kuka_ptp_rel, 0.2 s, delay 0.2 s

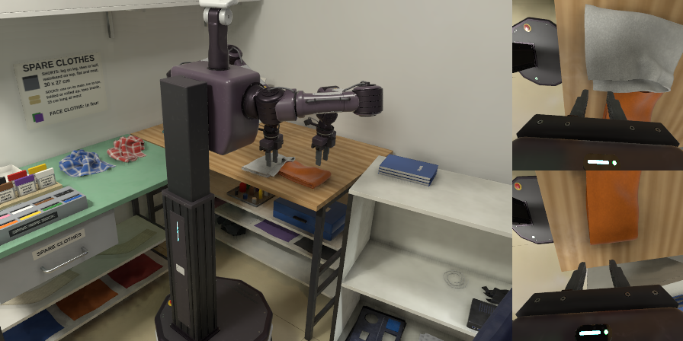R joints 107 61 -115 123 -71 -2 59, 418 -229 944, 11 7 -99, 99 1 11, 43. L joints 101 7 -118 110 -62 -4 100, 375 -3 879, 10 0 -100, 100 0 10, 34. Torso joints 750. Base. Camera -988 -1050 1661, 69 58 -43, 65 -76 2

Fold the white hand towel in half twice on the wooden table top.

R: PTP_REL {A1 0.39, A2 0.13, A3 0.20, A4 0.14, A5 -0.38, A6 0.39, A7 0.08}
L: PTP_REL {A1 -0.41, A2 -1.87, A3 -2.06, A4 -0.94, A5 1.62, A6 -1.10, A7 0.77}
L: GRIP(33.5)
SET_torso({t1 -3.1})
